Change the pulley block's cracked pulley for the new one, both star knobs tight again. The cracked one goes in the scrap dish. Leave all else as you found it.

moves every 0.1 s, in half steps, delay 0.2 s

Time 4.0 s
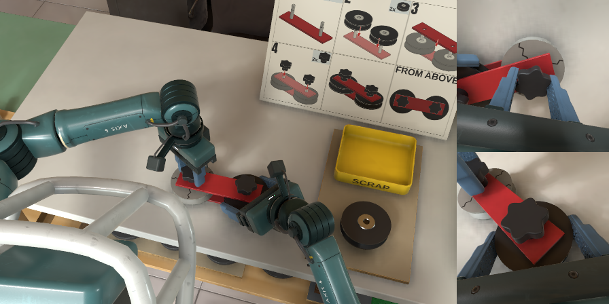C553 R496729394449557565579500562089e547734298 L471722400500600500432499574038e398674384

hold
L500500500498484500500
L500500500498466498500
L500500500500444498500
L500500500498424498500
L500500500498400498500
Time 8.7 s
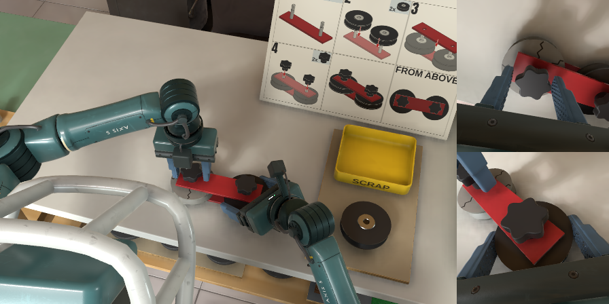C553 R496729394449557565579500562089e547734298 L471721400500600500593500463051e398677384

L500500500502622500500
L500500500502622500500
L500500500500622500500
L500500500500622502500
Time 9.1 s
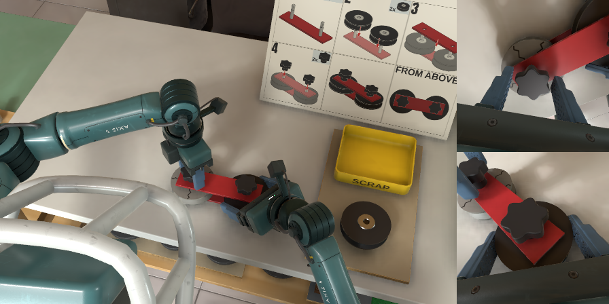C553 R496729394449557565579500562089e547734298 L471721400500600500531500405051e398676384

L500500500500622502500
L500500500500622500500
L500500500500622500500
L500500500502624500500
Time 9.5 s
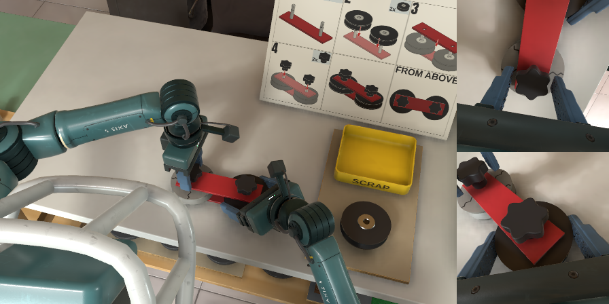C553 R496729394449557565579500562089e547734298 L471721400500600500447500415051e398675384

L500500500502624500500
L500500500500622502500
L500500500500622502500
L500500500500622502500
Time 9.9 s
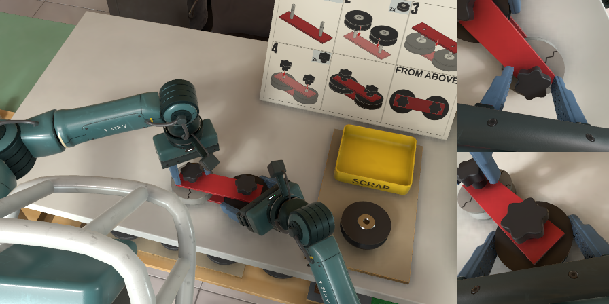C553 R496729394449557565579500562089e547734298 L471721400500600500401500487051e398674384

L500500502500616500483
L500500502500574500500
L500500500500528500500
hold
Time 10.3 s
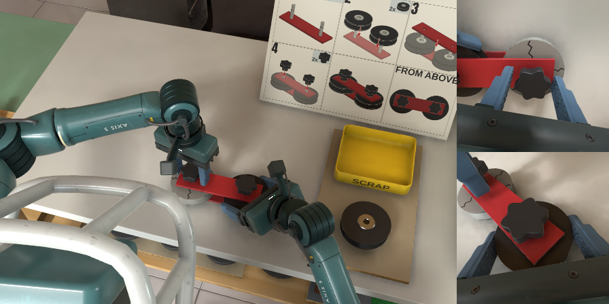C553 R496729394449557565579500562089e547734298 L471721400500600500423500564043e398673384

L500500498500492500500
L500500498500452500495
L500500500500408500500
L500500500500382500500
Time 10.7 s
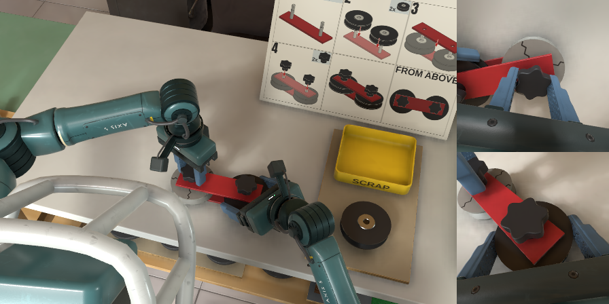C553 R496729394449557565579500562089e547734298 L471721400500600500423500564038e398673384

L500500500500378500500
L500500498500378498500
L500500498500378498500
L500500500498378498500
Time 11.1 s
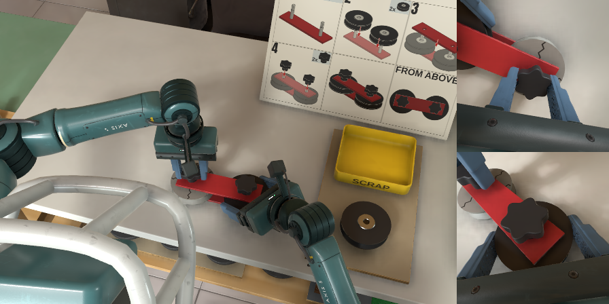C553 R496729394449557565579500562089e547734298 L471721400500600500401500487038e398674384

L500500500498376498500
L500500500500376498500
L500500500500376498500
L500500500500376498500
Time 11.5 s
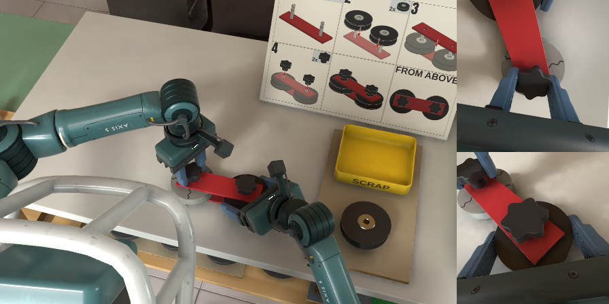C553 R496729394449557565579500562089e547734298 L471721400500600500446500416038e398675384

L500500500500378498500
L500500500500376498500
L500500500500378498500
L500500500500376498500
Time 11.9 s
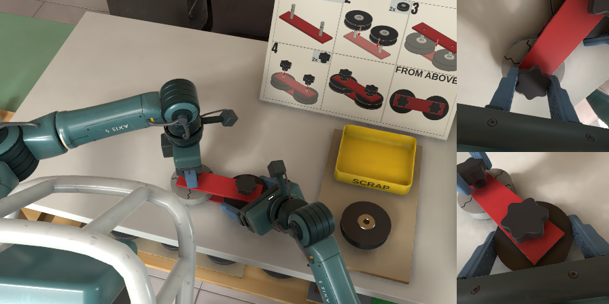C553 R496729394449557565579500562089e547734298 L471721400500600500530500405038e398676384

L500500500500376498500
L500500500500378498500
L500500500500378498500
L500500500500378498500
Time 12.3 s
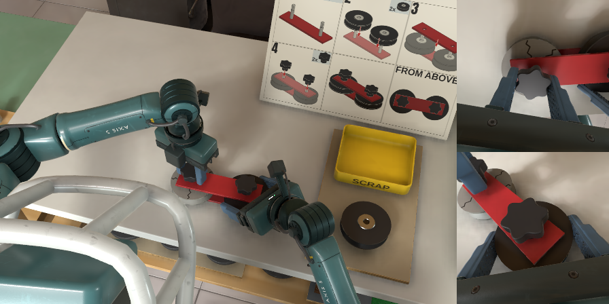C553 R496729394449557565579500562089e547734298 L471721400500600500593500463038e399678384

L500500500500378498500
L500500500500376498500
L500500500500376498500
L500500500500378498500
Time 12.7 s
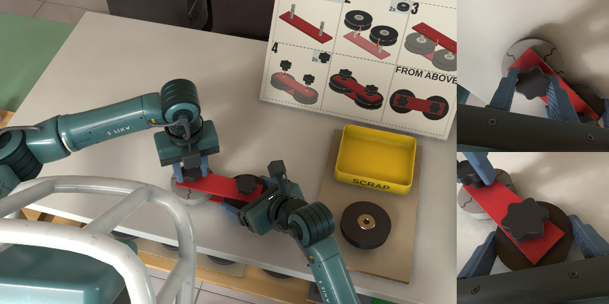C553 R496729394449557565579500562089e547734298 L471721400499600500588501547038e399679384

L500500500500384498500
L500500500500426498500
L498500500502472498500
hold
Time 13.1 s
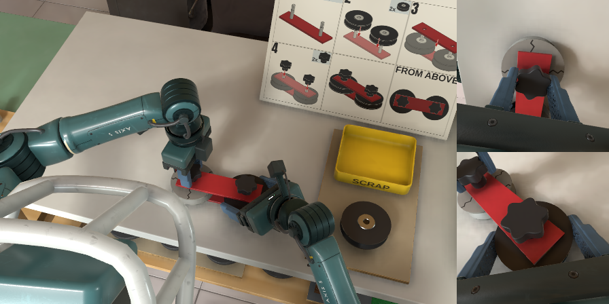C553 R496729394449557565579500562089e547734298 L471721400499600500525501597038e400681384

hold
L500500500500500500513
hold
hold
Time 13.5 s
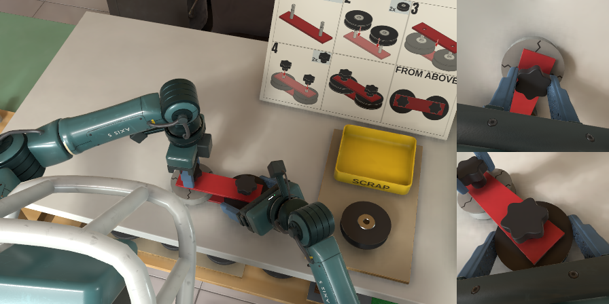C553 R496729394449557565579500562089e547734298 L471721400500600500520500598038e399681384

hold
L500500500500508500500
L500500500500548500500
L500500500500592500500
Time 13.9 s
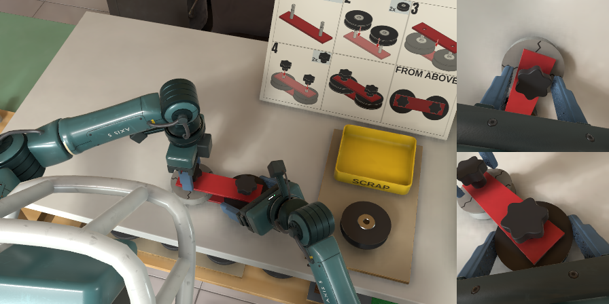C553 R496729394449557565579500562089e547734298 L471721400500600500520500598051e399681383

L500500500500618500500
L500500500502624500500
L500500502502622500500
L500498500500622500500
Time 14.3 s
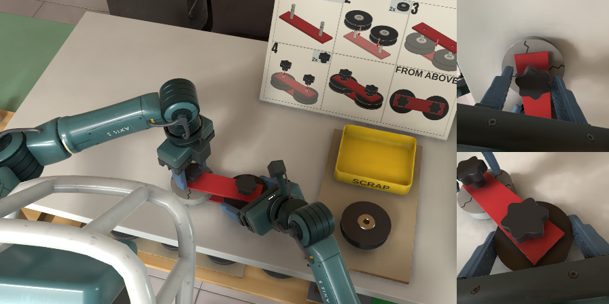C553 R496729394449557565579500562089e547734298 L471721400500600500576500565051e399679384

L500500500500622502500
L500500500502622502500
L500500500502622500500
L500500500500622500500
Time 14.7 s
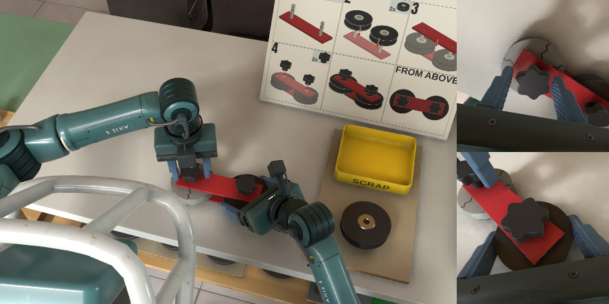C553 R496729394449557565579500562089e547734298 L471721400500600500599500484051e399677384

L500500500500622500500
L500500500500622500500
L500500500500624500500
L500500500502622502500
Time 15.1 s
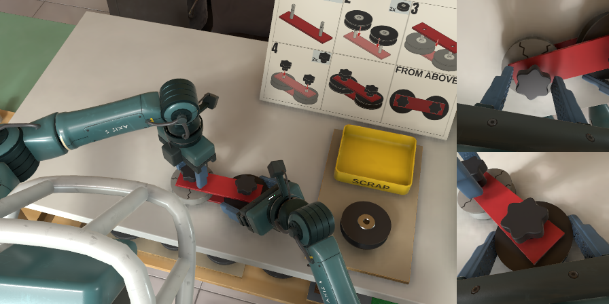C553 R496729394449557565579500562089e547734298 L471721400500600500550500414051e398676384

L500500500502622500500
L500500500500622500500
L500500502500622502500
L500500500502622502500
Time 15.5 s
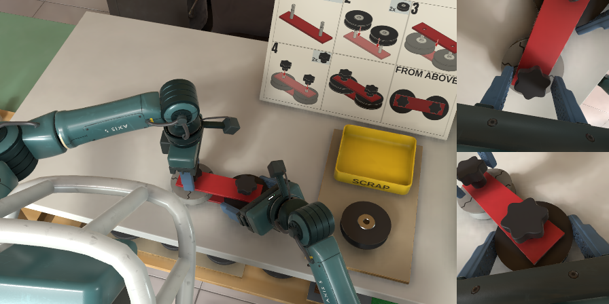C553 R496729394449557565579500562089e547734298 L471721400500600500466500406051e398675384

L500500500500622500500
L500500500500622500500
L500500500500622500500
L500500500502622502500
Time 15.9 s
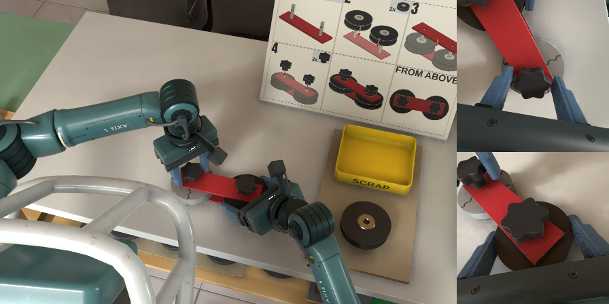C553 R496729394449557565579500562089e547734298 L471721400500600500406500467051e398674384

L500500500502624502500
L500500500500614502483
L500500500500574500500
L500500500500528500500
